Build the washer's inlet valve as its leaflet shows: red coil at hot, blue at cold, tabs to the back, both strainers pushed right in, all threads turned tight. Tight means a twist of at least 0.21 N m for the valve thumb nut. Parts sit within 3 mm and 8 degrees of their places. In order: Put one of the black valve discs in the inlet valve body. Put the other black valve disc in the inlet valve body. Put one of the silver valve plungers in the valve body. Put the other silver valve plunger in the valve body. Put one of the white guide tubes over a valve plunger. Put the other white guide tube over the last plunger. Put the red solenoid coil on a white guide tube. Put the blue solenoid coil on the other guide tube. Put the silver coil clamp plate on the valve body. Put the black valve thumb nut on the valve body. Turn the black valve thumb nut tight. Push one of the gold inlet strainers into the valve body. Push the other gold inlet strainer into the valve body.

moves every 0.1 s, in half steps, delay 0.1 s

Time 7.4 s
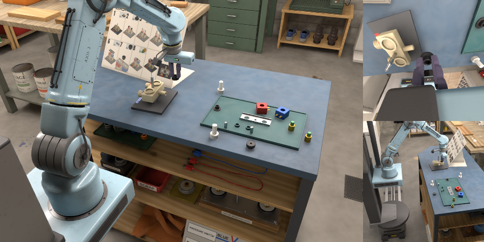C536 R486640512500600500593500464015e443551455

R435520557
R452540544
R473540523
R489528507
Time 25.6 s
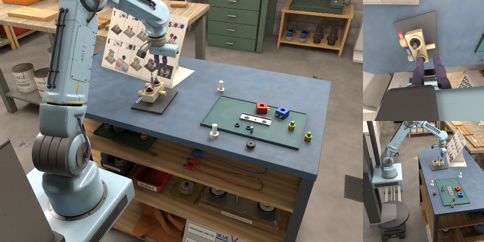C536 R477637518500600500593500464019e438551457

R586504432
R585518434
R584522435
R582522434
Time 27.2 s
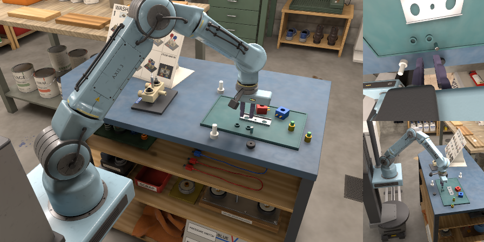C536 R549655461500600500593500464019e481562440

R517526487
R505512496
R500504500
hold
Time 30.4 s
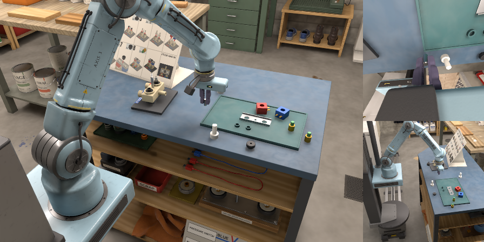C536 R513650481500600501593500464008e460551445

R405482551500500500500
R405482551
R404480553
R407482552
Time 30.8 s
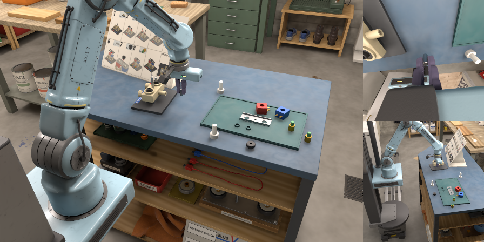C536 R492647492500600501593500464008e448547446

R407484552
R407486552
R415494548503500499500
R430504538
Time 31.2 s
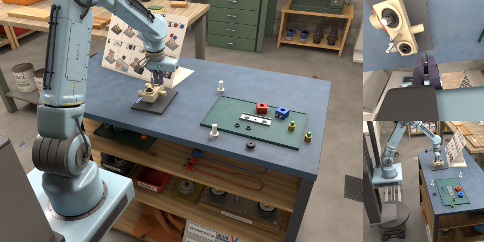C536 R472643503500600501593500464008e437545447

R454514524
R479518513
R494514503
hold
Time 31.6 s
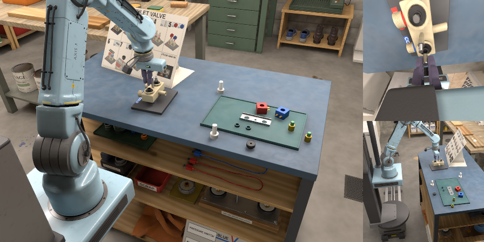C536 R463646508500600502593500464008e433546450

R500500500
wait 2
R502508501497500501500e497506510
R504516500496500502500e500512516
R502520501
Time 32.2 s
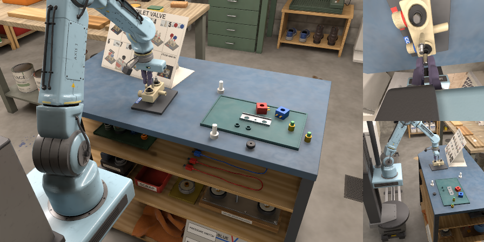C536 R463647508500600501593500463008e432547451

R500516500499500502500
R500514500
R502512501
hold
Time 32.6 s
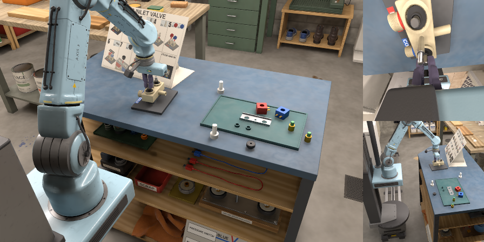C536 R464651508499600500593501464008e433549453

hold
R500502500500500500511
hold
hold
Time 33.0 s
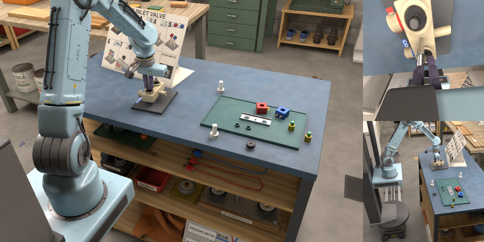C536 R464651508499600500593501464009e433549454

hold
R500498500
R497488501
R497472501
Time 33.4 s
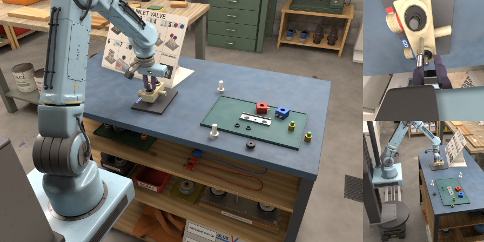C536 R464652508499600500593501464020e433549454

R505446503
R518428506500500500505
R545430514
R573448522
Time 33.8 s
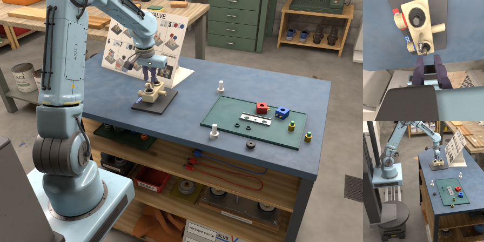C536 R465641509499600500593501464021e433546449

R592478528
R596500530
R598516531
R599526529
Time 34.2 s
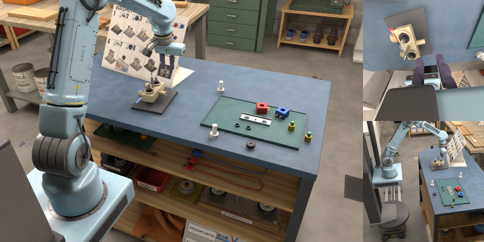C536 R483634514499600500593501464025e441550454

R597530528501500498500
R594530529
R596532530
R596534530
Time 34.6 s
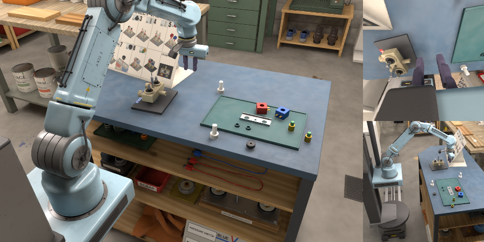C536 R504640521499600500593501464025e455562463

R594534529
R590536529501500498500
R578540525
R562542520
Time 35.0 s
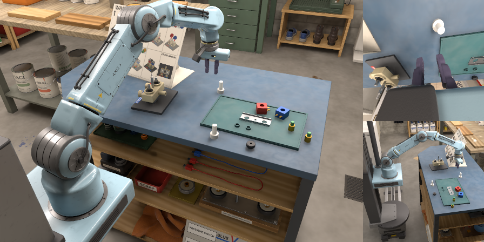C536 R523646526499600500593501464025e470580470

R539536513
R517526507
R503512502
hold
